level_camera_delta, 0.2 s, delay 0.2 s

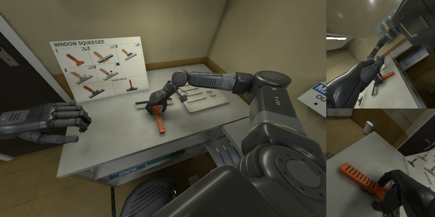R -3 474 368, 0 100 0, -97 0 -23, 50, tips 15 15 125, 23 79 126, 6 79 125, -10 41 66, -22 39 60. L -225 302 139, 44 88 16, -82 47 -32, 0, tips 64 -95 80, 23 -80 105, 5 -84 111, -13 -78 106, -32 -69 91. Base. Head -29 44. Camera 1289, 5 77 63, 100 -6 0

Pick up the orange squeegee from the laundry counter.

R500501500500500500470t500515499i500486500m500486500r500500500l500500500 L500500500i500500500m500500500r500500501l500500500 E499499
